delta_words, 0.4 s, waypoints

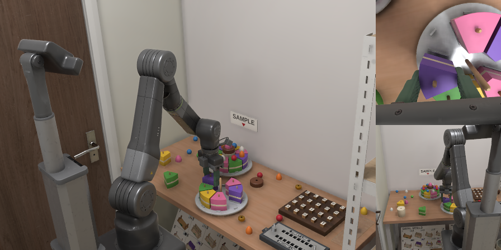R 34 928 1495, 0 100 0, 56 0 -83, 53. Base. Camera 999, -3 41 91, 100 7 0

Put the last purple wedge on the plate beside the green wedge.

R down 20 tipaway 0 close 10
